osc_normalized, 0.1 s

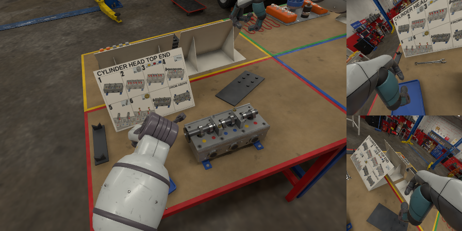R 797 -257 363, -1 0 -100, 98 20 -1, 13, tips 24 35 134, 26 82 135, 9 55 92. L 722 306 123, 0 -2 -100, -96 -27 1, 11, tips 24 -36 133, 26 -80 135, 9 -54 92. Base. Camera 303 428 752, 58 -35 -73, -59 -80 -9

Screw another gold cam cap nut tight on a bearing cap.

[0.000, 0.000, 0.000, 0.000, 0.000, 0.000, 0.78, 0.000, 0.000, 0.000, 0.000, 0.000, 0.000, 0.000, 0.000, 0.000, 0.009, 0.032, -0.035, 0.002, 0.005, 0.118, 0.82, 0.000, 0.000, 0.000, 0.000, 0.000, 0.000, 0.000, 0.000, 0.000, 0.000, 0.000, 0.000]
